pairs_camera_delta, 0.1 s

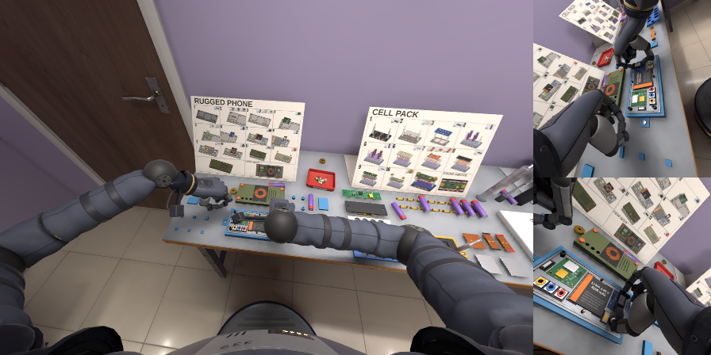R 27 144 625, 0 63 78, 12 -78 62, 20, tips 17 22 107, 17 70 108, 7 45 63, -10 42 56, -22 42 51. L -154 99 619, 1 65 76, -92 30 -25, 0, tips 17 -39 106, 19 -51 108, 6 -43 68, -10 -41 60, -21 -40 55. Base. Head 0 50. Camera 1379, 0 -65 -76

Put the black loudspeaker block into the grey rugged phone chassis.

R: position x=+1 y=+3 z=+2 rotation rx=+0.6 ry=-0.6 rz=-0.2 grip=-15 thumb thumb_x=+0 thumb_y=+6 thumb_z=-2 index index_x=+1 index_y=-8 index_z=-3 middle middle_x=+0 middle_y=+0 middle_z=+0 ring ring_x=+0 ring_y=-1 ring_z=+1 little little_x=+0 little_y=+0 little_z=+0 | L: position x=+0 y=+0 z=+0 thumb thumb_x=+0 thumb_y=-1 thumb_z=-1 index index_x=+0 index_y=+1 index_z=-1 middle middle_x=+0 middle_y=+0 middle_z=+0 ring ring_x=+0 ring_y=+0 ring_z=+0 little little_x=+0 little_y=+0 little_z=+0 | base forward=+0 left=+0 turn_left=+0.0 | head pan=+0.0 tilt=-0.1
